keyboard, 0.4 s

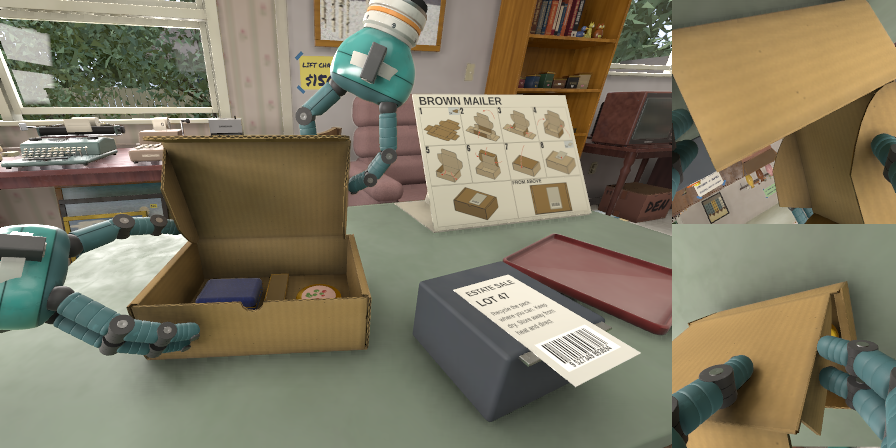R -2 75 353, -38 93 3, 91 38 -16, 43, tips 0 -30 145, 12 30 147, -12 31 146. L -175 173 264, 72 40 57, -36 -49 79, 120, tips 0 69 145, 12 -68 147, -12 -68 147. Base. Camera 249, 0 39 92, 100 0 0

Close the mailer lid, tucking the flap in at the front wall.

R> d2 f15 s24 i15 j1 x1 L> a1 f7 s1 x1
